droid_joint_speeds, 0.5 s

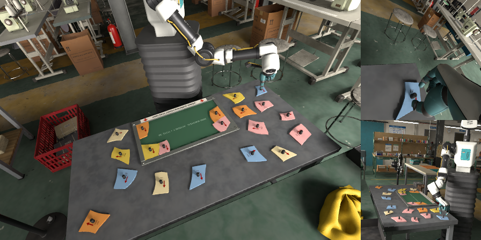R joints 30 3 67 39 -88 -75, 523 -153 44, 0 0 -100, 25 97 0, 18, tips 15 24 125, 15 70 125, 7 43 74, -10 40 66, -21 39 59. Torso joints 445. Base. Camera 292 -1093 737, -21 66 -72, 98 17 -13

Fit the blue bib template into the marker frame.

[-0.01, 0.00, 0.02, 0.00, -0.01, 0.01, 0.80, 0.000, 0.000, 0.000, 0.000, 0.000, 0.000, 0.000, 0.000, 0.000, 0.000, 0.000, 0.000, 0.000, 0.000, 0.000, 0.000, 0.000, 0.000, 0.000]
